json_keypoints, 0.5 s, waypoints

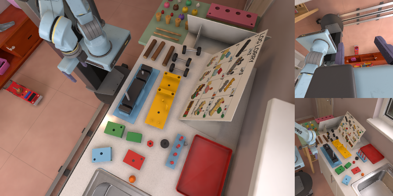R 278 -291 226, 0 0 -100, 0 -100 0, 68. Base. Camera 706 -508 769, -21 32 -92, 91 42 -6
{"arm": {"points": [278.4, -290.4, 345.8, 278.2, -246.7, 225.7, 278.3, -334.7, 225.9]}, "base": [0.0, 0.0, 0.000]}

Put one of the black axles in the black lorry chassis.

{"arm": {"points": [418.0, -156.3, 291.3, 417.4, -114.9, 171.1, 417.4, -198.9, 171.5]}}
